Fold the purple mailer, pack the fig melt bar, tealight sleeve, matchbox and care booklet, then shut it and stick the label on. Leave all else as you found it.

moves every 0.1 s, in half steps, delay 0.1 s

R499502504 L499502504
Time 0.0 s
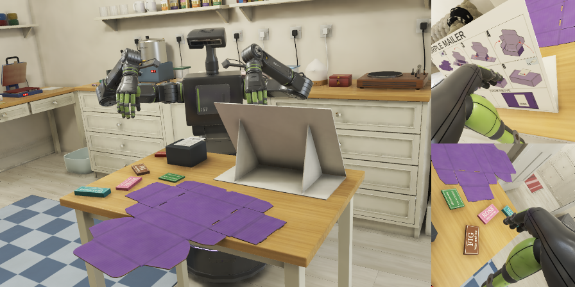C517 R417581637499600500494500400096t515488623i521606624m504606625r487607622l472604602e371574712 L528586619500600500505500600096t515512623i521394624m504394625r487393622l472396602e580575683

R497500503 L497498503
R497492503e523486472 L497490503e504500501
R497482503e522476474 L496480505e504490501
R497472503e523466472 L496470505e504482501
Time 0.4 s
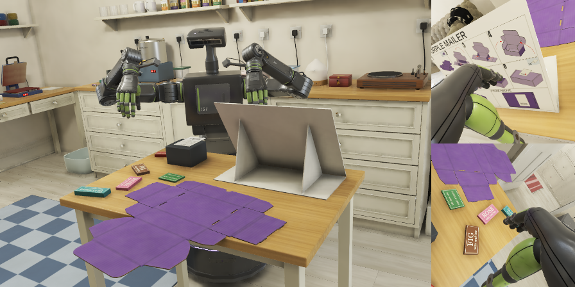C517 R417580637499600501494501400096t515488623i521606624m504606625r487607622l472604602e371573712 L528584619500600501505499600096t515512623i521394624m504394625r487393622l472396602e580574683

R497464503e524460471 L496462505e503476500
R497456503e526456469 L495454503e501470498
R497454503e524452471 L496452502e503466500
R497460503e523452472 L497456503e504468501
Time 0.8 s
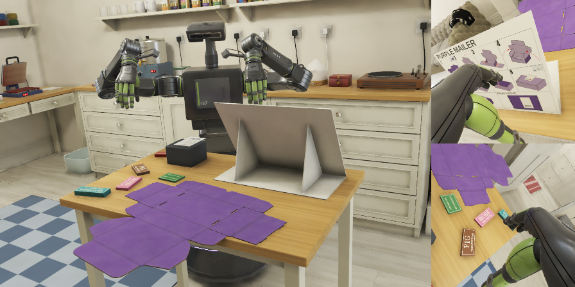C517 R417570637499600500494500400096t515488623i521606624m504606625r487607622l472604602e371566712 L528575619500600500505500600096t515512623i521394624m504394625r487393622l472396602e580566683

R497464503e522456474 L496464505e507474501
R496462505e523456472 L496462505e506472502
R496466505e523460472 L497464503e504474501
R496468502e524462471 L497466503e504478501
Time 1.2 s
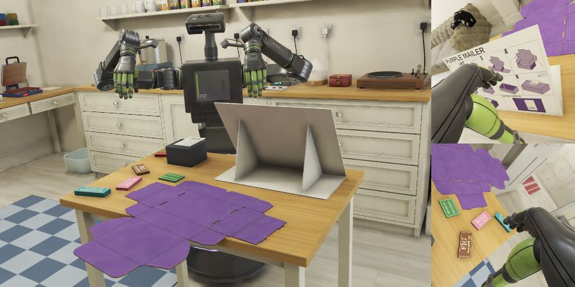C517 R417562637499600500494500400096t515488623i521606624m504606625r487607622l472604602e371556712 L528566619500600500505500600096t515512623i521394624m504394625r487393622l472396602e580557683

R497472503e524464471 L496470505e506480500
R497470503e524462471 L496468505e506478500
R497466503e524458471 L496464505e504476501
R497468503e524460471 L496466505e504476501
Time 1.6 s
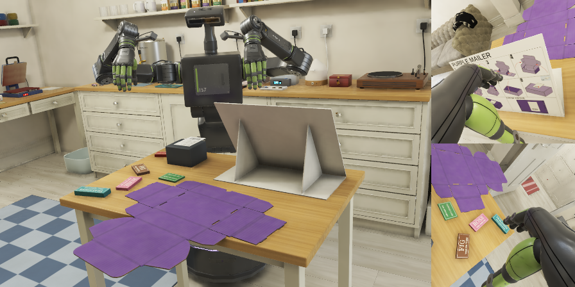C517 R417554637499600501494501400096t515488623i521606624m504606625r487607622l472604602e371549712 L528559619500600501505499600096t515512623i521394624m504394625r487393622l472396602e580550683

R496468505e526462469 L496466505e504478501
R496470505e524464468 L496468505e503480500
R497464503e524458468 L495462503e503474500
R497462503e526452469 L495460503e504468501
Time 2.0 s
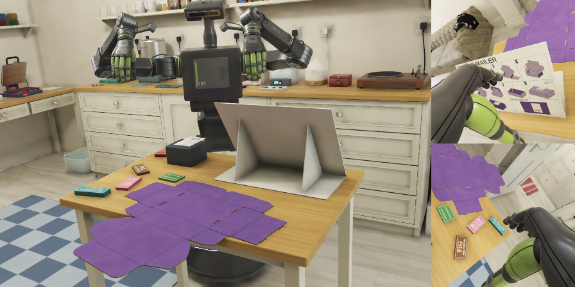C517 R417547637499600501494501400096t515488623i521606624m504606625r487607622l472604602e371542712 L528551619500600501505499600096t515512623i521394624m504394625r487393622l472396602e580542683

R497462503e526456469 L496462505e504472501
R496466505e526460469 L498464506e504476501
R496468505e527462468 L496466505e504478501
R496472505e524464468 L495470503e504480501
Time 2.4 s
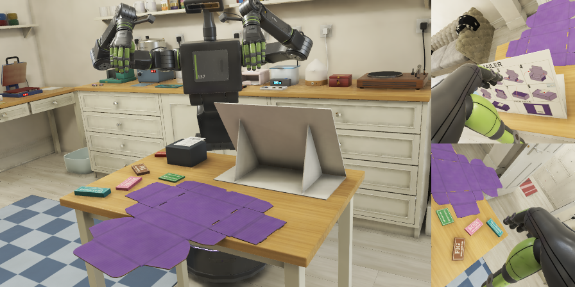C517 R417538637499600501494500400096t515488623i521606624m504606625r487607622l472604602e371533712 L528543619500600501505499600096t515512623i521394624m504394625r487393622l472396602e580534683

R497466503e525458467 L495464503e503476500
R496460502e527452468 L496458505e504470501
R496464502e527456468 L496464505e504474501
R496468505e527460468 L496466505e504476501
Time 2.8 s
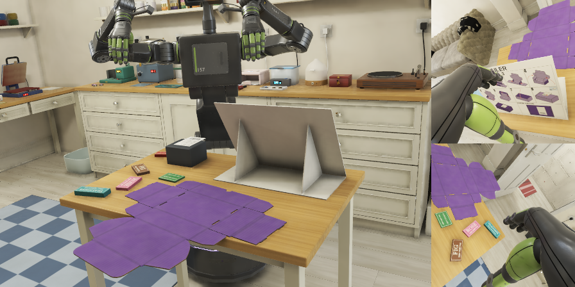C517 R417530637499600501494500400096t515488623i521606624m504606625r487607622l472604602e371525713 L528535619500600501505499600096t515512623i521394624m504394625r487393622l472396602e580526683

R498470506e525462467 L496468505e504478501
R496472505e525462467 L496470505e506480500
R496478502e524464468 L496476505e507482501
R496486502e524476468 L496486505e504492501
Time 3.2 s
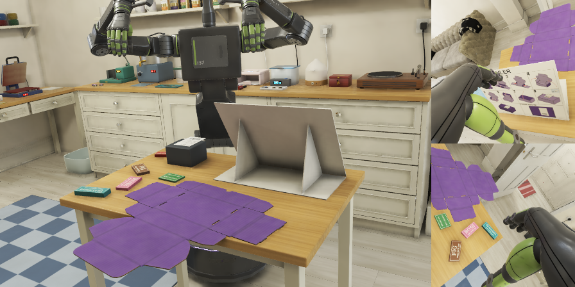C517 R417523637499600501494501400096t515488623i521606624m504606625r487607622l472604602e371518713 L528528619500600500505500600096t515512623i521394624m504394625r487393622l472396602e580518683

hold
L495498506
hold
hold
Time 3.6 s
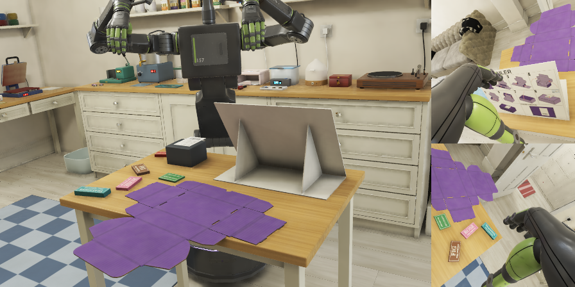C517 R417523637499600501494501400096t515488623i521606624m504606625r487607622l472604602e370515713 L528527619500600501505499600096t515512623i521394624m504394625r487393622l472396602e580516683

hold
hold
B499497504
B496491510
L493498505 B494484517
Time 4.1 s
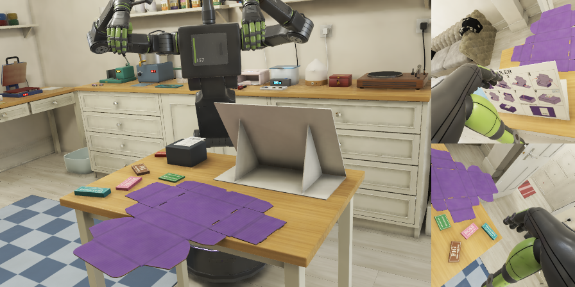C517 R418522636499600501495501400096t515488623i521606624m504606625r487607622l472604602e370515713 L529527619500600501504499600096t515512623i521394624m504394625r487393622l472396602e580516684

B492479523
B490473530
B487467536
B486462543
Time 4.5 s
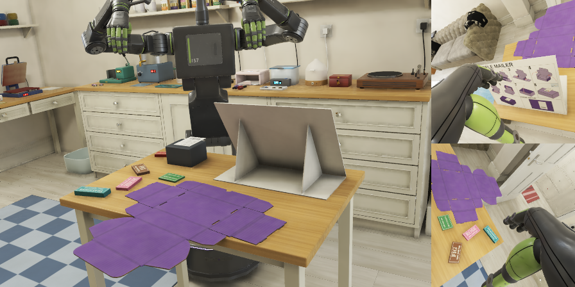C517 R417522636499600500502500400096t515488623i521606624m504606625r487607622l472604602e365515709 L529527627500600500496500600096t515512623i521394624m504394625r487393622l472396602e577516693

B485457548
B483452552
B479447554
R470518483 B478443559
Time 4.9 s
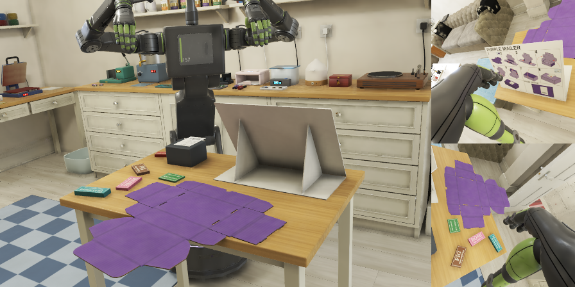C517 R422520637498600499517500402096t515488623i521606624m504606625r487607622l472604602e357516698 L535526644499600500481500598096t515512623i521394624m504394625r487393622l472396602e567516713

B481434573
B485430579
B483432578
B479435575
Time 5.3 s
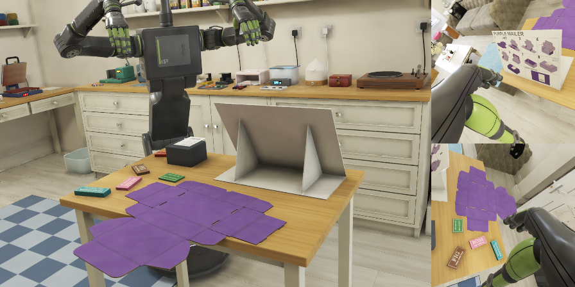C517 R417522632500600500537500407096t515488623i521606624m504606625r487607622l472604602e344516685 L525525663501600500462500592096t515512623i521394624m504394625r487393622l472396602e550516739

B478437573
B477436574
B476434576
B474432575
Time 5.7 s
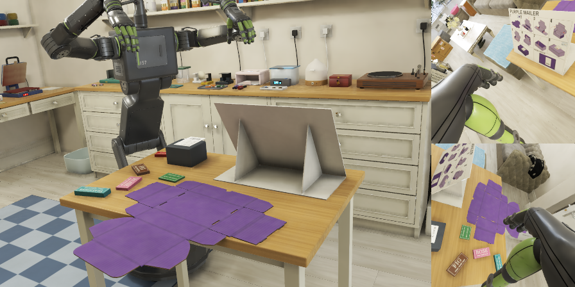C517 R421522630500600500557500418096t515488623i521606624m504606625r487607622l472604602e341515662 L519525684500600500442500581096t515512623i521394624m504394625r487393622l472396602e527517764

B476432574
B479435572
B480437570
B481439568
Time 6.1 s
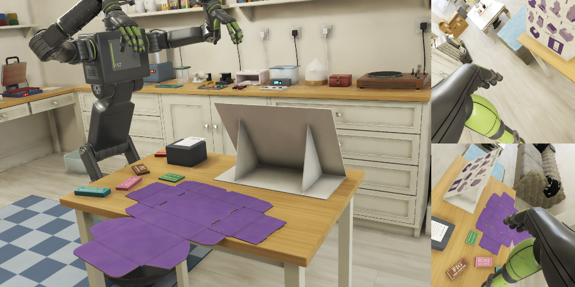C517 R425522629499600500574501433096t515488623i521606624m504606625r487607622l472604602e342515642 L508527704500600501425499566096t515512623i521394624m504394625r487393622l472396602e496518784

B481441565
B481445561
B482449556
B483453551
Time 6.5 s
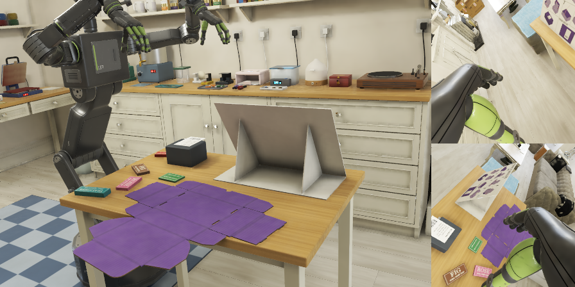C517 R427522628499600500586500448096t515488623i521606624m504606625r487607622l472604602e344515625 L495526717500600501414500550096t515512623i521394624m504394625r487393622l472396602e467518794

B485457547
B487463542
B488469535
B490474529
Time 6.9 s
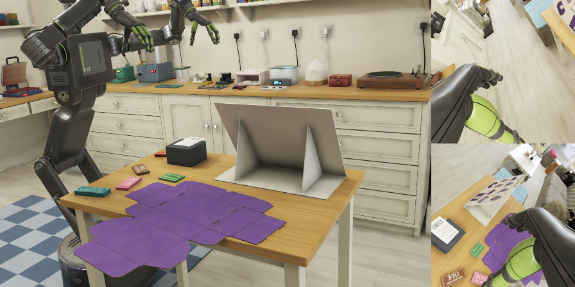C517 R430523627499600500592501461096t515488623i521606624m504606625r487607622l472604602e347515612 L484527725500600501408499538096t515512623i521394624m504394625r487393622l472396602e444518798

B492479523
B494486516
B496492509
hold
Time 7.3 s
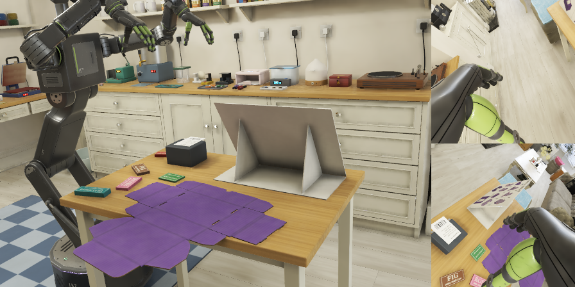C517 R430522627499600500594500466096t515488623i521606624m504606625r487607622l472604602e349515606 L478526728500600501405499532096t515512623i521394624m504394625r487393622l472396602e433518799

B499497502
B498492503
B495486506
B493481507
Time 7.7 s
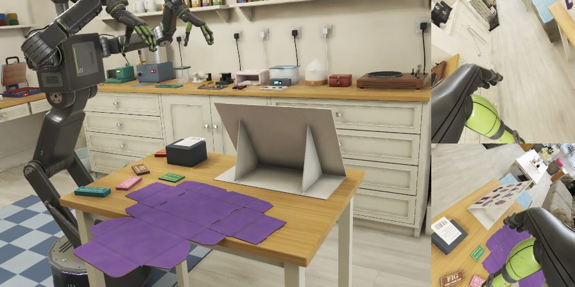C517 R431522627499600499595501467096t515488623i521606624m504606625r487607622l472604602e349515605 L478527729499600500405499531096t515512623i521394624m504394625r487393622l472396602e430518798

B491477509
B490472511
B488467513
B487463515
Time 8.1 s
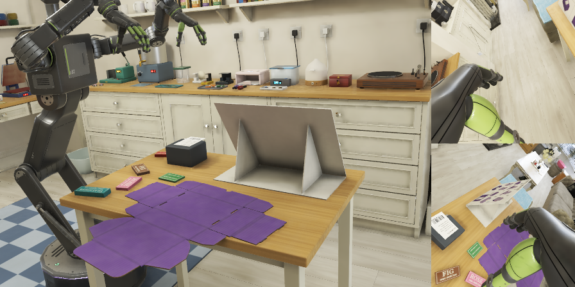C517 R426522621499600500595500470096t515488623i521606624m504606625r487607622l472604602e346515597 L470526724500600500404500529096t515512623i521394624m504394625r487393622l472396602e422518793

B486460516
B484455518
B483451519
B482448521
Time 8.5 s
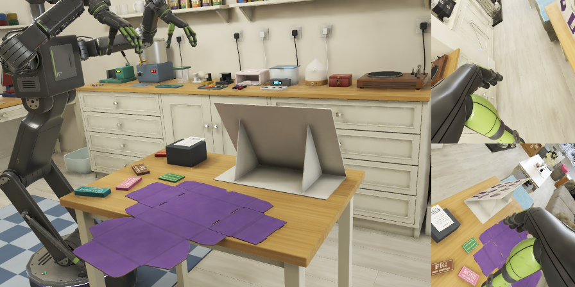C517 R420522611499600499597501475096t515488623i521606624m504606625r487607622l472604602e341515584 L459527716499600500403499524096t515512623i521394624m504394625r487393622l472396602e407518783

B481446522
B479443523
B479441523
B478438524
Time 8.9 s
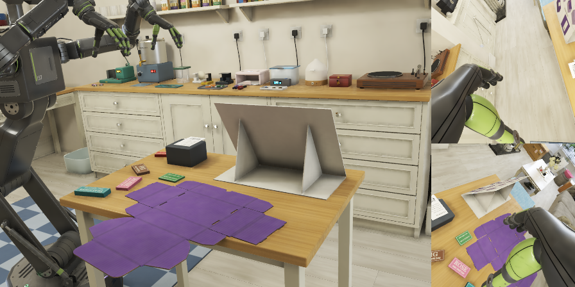C517 R412522597499600500598501482096t515488623i521606624m504606625r487607622l472604602e335515565 L443527704499600500401499517096t515512623i521394624m504394625r487393622l472396602e388518768

B478436525
B478435526
B478435526
B477434526
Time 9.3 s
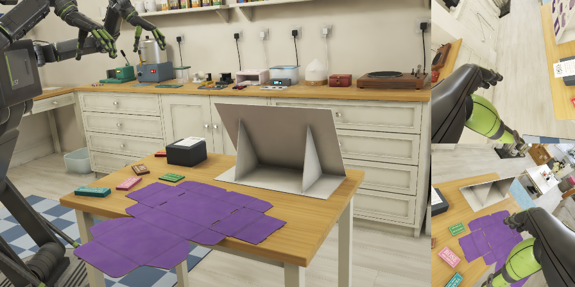C517 R404522580499600500599500489096t515488623i521606624m504606625r487607622l472604602e330515543 L427526690499600500400499509096t515512623i521394624m504394625r487393622l472396602e368518749

B477435526
B477435526
B478436526
B478436525
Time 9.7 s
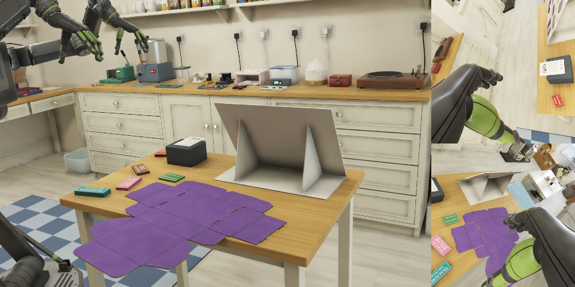C517 R397523562500600500600500497096t515488623i521606624m504606625r487607622l472604602e327515520 L411526673500600501400500501096t515512623i521394624m504394625r487393622l472396602e348518728

B478438524
B479440524
B480443524
B481446522
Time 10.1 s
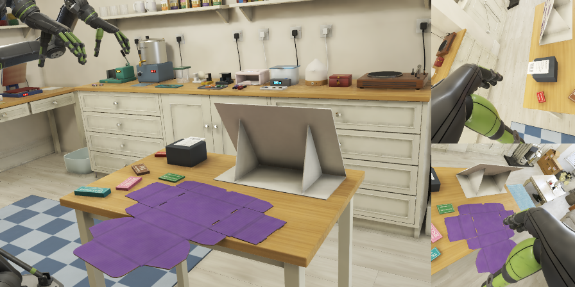C517 R392523544499600499600501506096t515488623i521606624m504606625r487607622l472604602e330514497 L397527656499600500400499493096t515512623i521394624m504394625r487393622l472396602e326520703

B482449520
B484452519
B484455518
B485460516
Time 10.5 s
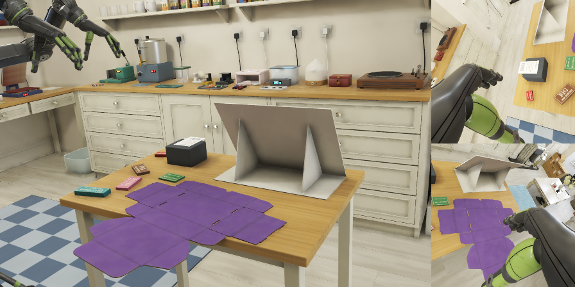C517 R391524528499600501599501510096t515488623i521606624m504606625r487607622l472604602e329513483 L391527640499600501401499488096t515512623i521394624m504394625r487393622l472396602e315520691

B486465514
B488470511
B491474510
B493476509
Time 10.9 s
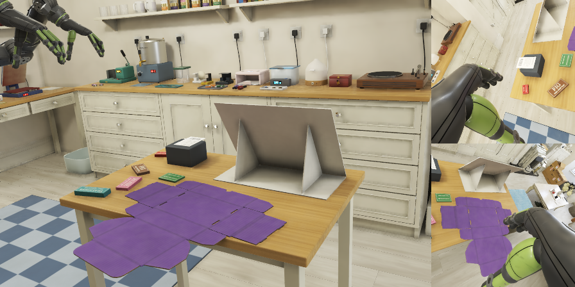C517 R384520524501600499599499515096t515488623i521606624m504606625r487607622l472604602e329513471 L378525636501600499401501483096t515512623i521394624m504394625r487393622l472396602e306519677

B494480508
B496486506
B497493503
B499498500
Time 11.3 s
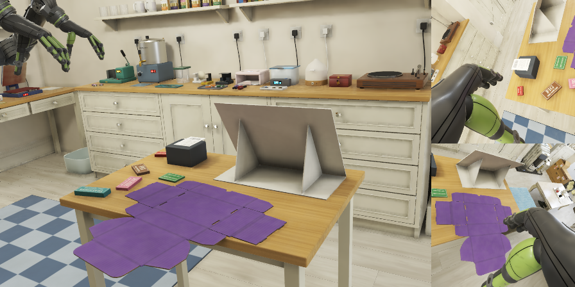C517 R388523515499600500599501517096t515488623i521606624m504606625r487607622l472604602e330514463 L380526627499600501402500481096t515512623i521394624m504394625r487393622l472396602e304519668

B502498501
B507492506
B511482513
B515474518
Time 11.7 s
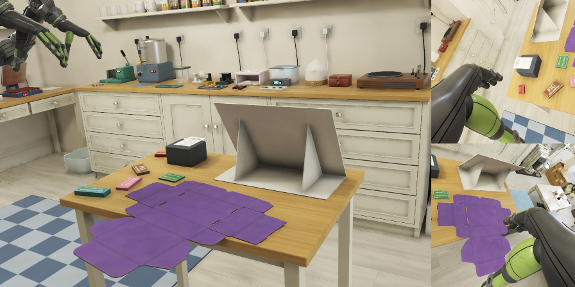C517 R388521518500600499598500519096t515488623i521606624m504606625r487607622l472604602e332514462 L379526630500600500402500480096t515512623i521394624m504394625r487393622l472396602e304519667

B519468522
B523462525
B526458529
B529454533
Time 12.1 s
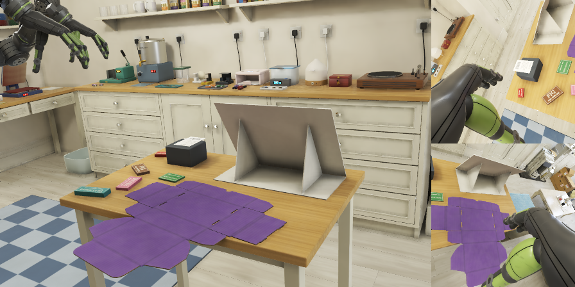C517 R403522513500600500597500525096t515488623i521606624m504606625r487607622l472604602e348514456 L386526624500600501404500474096t515512623i521394624m504394625r487393622l472396602e308519658

B533450536
B535447538
B537444539
B538442540
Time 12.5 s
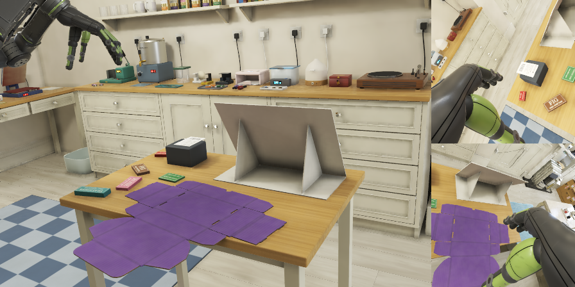C517 R426522513500600499593500536096t515488623i521606624m504606625r487607622l472604602e377514450 L396526621500600500407500463096t515512623i521394624m504394625r487393622l472396602e315519646

B539442541
B539441542
B538442541
B537443540
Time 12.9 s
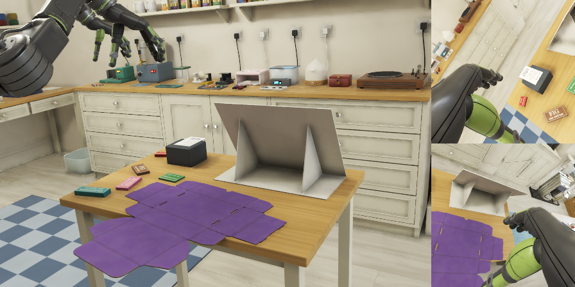C517 R452522514500600499588500547096t515488623i521606624m504606625r487607622l472604602e411514445 L409526617500600500412500452096t515512623i521394624m504394625r487393622l472396602e325519633

B536446538
B534449537
B531453534
B527456530
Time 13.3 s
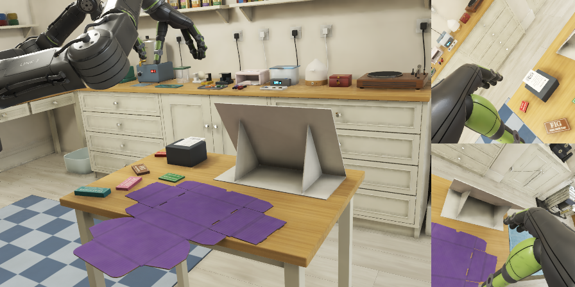C517 R479524522500600498581501558096t515488623i521606624m504606625r487607622l472604602e450514441 L424528619499600499419499441096t515512623i521394624m504394625r487393622l472396602e339518618

B523461526
B520466523
B517473519
B514480514
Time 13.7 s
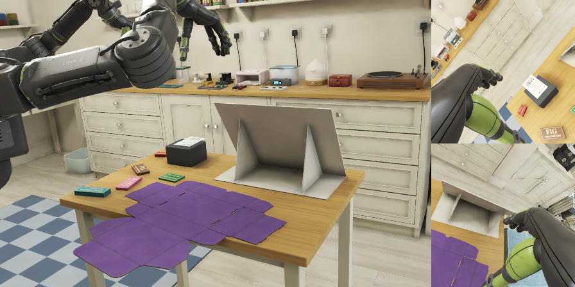C517 R492523521500600500578500563096t515488623i521606624m504606625r487607622l472604602e465514441 L430526615499600500423500436096t515512623i521394624m504394625r487393622l472396602e345517613

B509487510
B505493505
hold
hold
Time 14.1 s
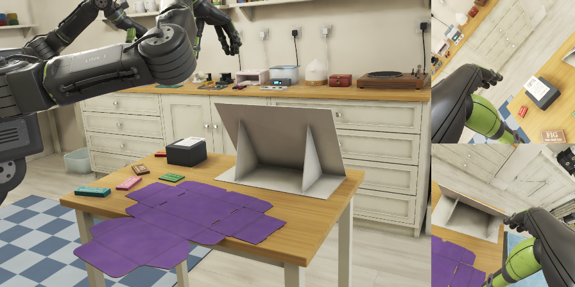C517 R497523525500600499576501565096t515488623i521606624m504606625r487607622l472604602e475514444 L433527617499600500425499434096t515512623i521394624m504394625r487393622l472396602e348518611

hold
hold
hold
hold
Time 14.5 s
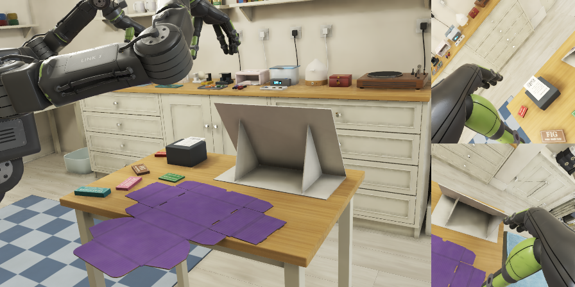C517 R496523524500600499576500565096t515488623i521606624m504606625r487607622l472604602e474514443 L432527616499600500425499434096t515512623i521394624m504394625r487393622l472396602e349517610

hold
hold
hold
hold
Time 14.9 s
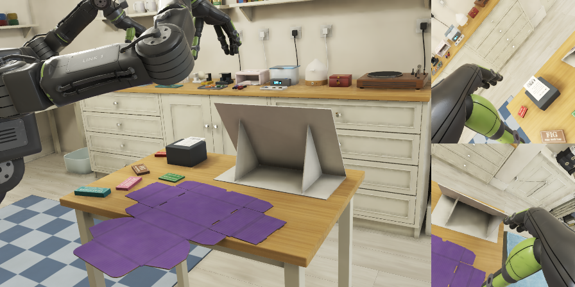C517 R496523524500600499576501565096t515488623i521606624m504606625r487607622l472604602e475515443 L432527616499600500425499434096t515512623i521394624m504394625r487393622l472396602e349518610

Rt507504501i500503499m500501500
Rt537527501i501509496m500509499r500504499
Rt557557487i503525486m500522495r498513495l497504497
Rt549581467i505530479m500538483r496528485l494509493
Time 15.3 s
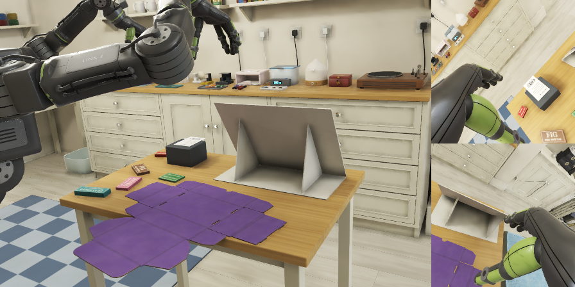C517 R496523524500600499576501565094t540502625i522611622m504612625r487609621l472605602e475514443 L432527616499600500425499434096t515512623i521394624m504394625r487393622l472396602e349518610

Rt509586453i504527478m500535479r496530480l490516486
Rt485560464l491516485
Rm501508492r498510490l494510489
Rt488512492i501505494m501503497r499505495l497505494
